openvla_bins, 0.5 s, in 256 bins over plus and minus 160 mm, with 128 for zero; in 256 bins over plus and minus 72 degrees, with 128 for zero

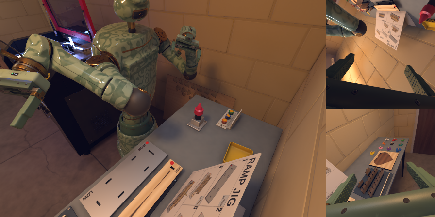R -366 23 348, -17 87 -46, -98 -12 14, 110. L 101 -243 715, -14 74 -65, 96 27 10, 110. Base. Camera 576, -4 -77 -64

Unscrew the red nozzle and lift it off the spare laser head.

128 128 128 128 128 128 255 128 128 128 128 128 128 255 135 109 128
